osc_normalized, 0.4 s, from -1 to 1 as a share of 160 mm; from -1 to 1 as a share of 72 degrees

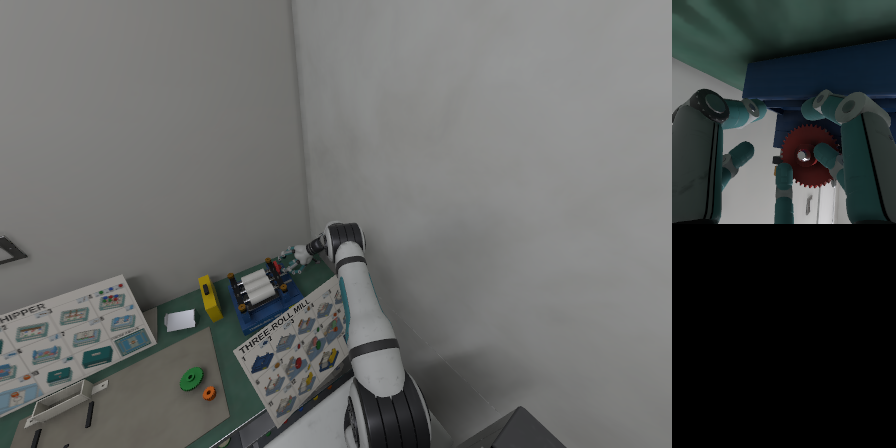R 777 -77 96, 43 68 -59, -37 73 57, 63, tips 0 -39 146, 37 -12 147, 22 33 147, -23 32 146, -37 -12 147. Base. Camera 16 138 906, 67 -44 -60, -55 -83 0

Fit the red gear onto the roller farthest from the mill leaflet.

[-0.080, 0.003, 0.221, -0.073, -0.022, -0.041, -0.21, 0.000, -0.087, 0.000, 0.081, -0.029, 0.001, 0.023, 0.092, -0.005, -0.052, 0.075, 0.001, -0.081, -0.029, 0.001, 0.000, 0.000, 0.000]
